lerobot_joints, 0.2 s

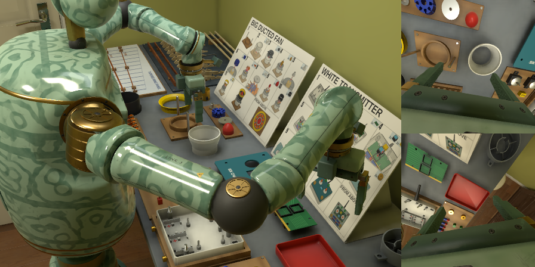R joints 86 55 -67 93 -144 131 125, 510 -343 179, 0 -1 -100, 69 -73 1, 110. L joints 102 63 -100 127 118 -100 95, 387 261 118, 0 0 -100, 0 -100 0, 110. Torso joints 323. Base. Camera 28 -1153 859, 23 84 -49, 96 -28 -3
{"right_j1.pos": 86.2, "right_j2.pos": 55.2, "right_j3.pos": -67.3, "right_j4.pos": 93.3, "right_j5.pos": -143.8, "right_j6.pos": 130.7, "right_j7.pos": 125.1, "right_grip.pos": 100, "left_j1.pos": 101.7, "left_j2.pos": 63.1, "left_j3.pos": -100.2, "left_j4.pos": 127.2, "left_j5.pos": 118.4, "left_j6.pos": -100.4, "left_j7.pos": 95.1, "left_grip.pos": 100, "t1.pos": 322.9, "forward.pos": 0.0, "left.pos": 0.0, "turn_left.pos": 0.0}

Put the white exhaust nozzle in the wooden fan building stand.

{"right_j1.pos": 86.2, "right_j2.pos": 55.3, "right_j3.pos": -67.3, "right_j4.pos": 93.5, "right_j5.pos": -143.8, "right_j6.pos": 130.8, "right_j7.pos": 125.2, "right_grip.pos": 100, "left_j1.pos": 101.7, "left_j2.pos": 63.2, "left_j3.pos": -100.2, "left_j4.pos": 127.3, "left_j5.pos": 118.3, "left_j6.pos": -100.3, "left_j7.pos": 95.1, "left_grip.pos": 100, "t1.pos": 322.8, "forward.pos": 15.0, "left.pos": -26.2, "turn_left.pos": 0.6}
